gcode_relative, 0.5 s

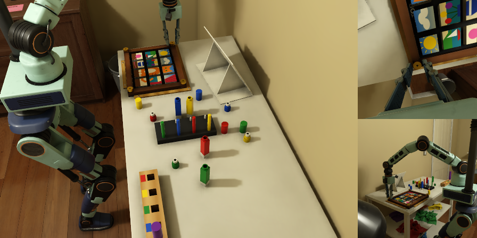R 542 305 853, -1 0 -100, -100 -3 1, 32. Base. Camera 384 -1024 1730, 9 68 -73, 98 -17 -4

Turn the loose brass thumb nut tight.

G91 G1 X-14.9 Y-15.9 Z51.5 A0.0 B-0.1 C7.3 S72.4
